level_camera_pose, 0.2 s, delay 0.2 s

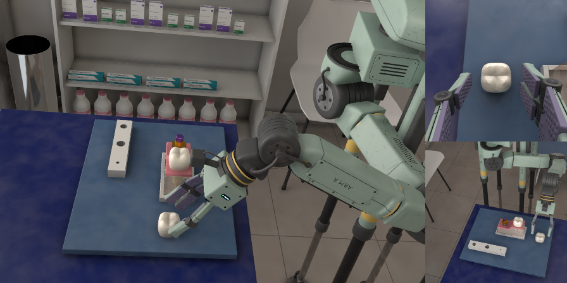R 7 662 611, -63 78 -2, -4 0 100, 63. Camera 725, 7 62 78, 99 -11 0
R502666403437578498496500600063

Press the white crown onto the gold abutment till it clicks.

R499669403437578498496500600063
